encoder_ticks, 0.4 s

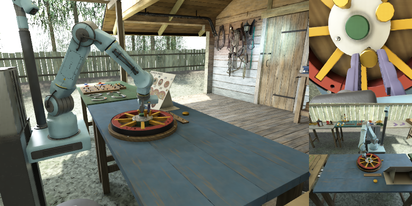R joints 53 30 28 113 -3 54 -125, 467 -170 113, 9 36 -93, 97 -26 -1, 24. Torso joints 509. Base. Camera 99 -1087 413, 42 87 -25, 90 -44 -3
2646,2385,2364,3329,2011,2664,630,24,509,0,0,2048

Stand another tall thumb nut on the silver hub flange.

2646,2387,2363,3330,2012,2660,631,0,509,0,0,2048
